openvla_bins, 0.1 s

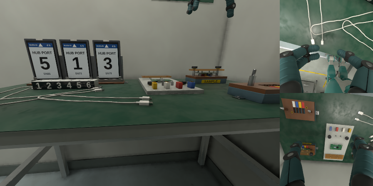R 231 -266 333, 0 97 26, -97 6 -23, 126, tips 0 -75 146, 12 74 147, -12 74 147. L -364 -96 190, 2 93 37, 93 -15 34, 42, tips 0 36 135, 12 -24 131, -12 -24 131. Base. Camera 102, 0 -97 -26

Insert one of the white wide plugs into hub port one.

128 128 128 128 128 128 255 128 128 128 128 128 128 128 128 128 121 137 127 127 123 127 64 128 127 128 128 130 128 128 130 128 128 128 128
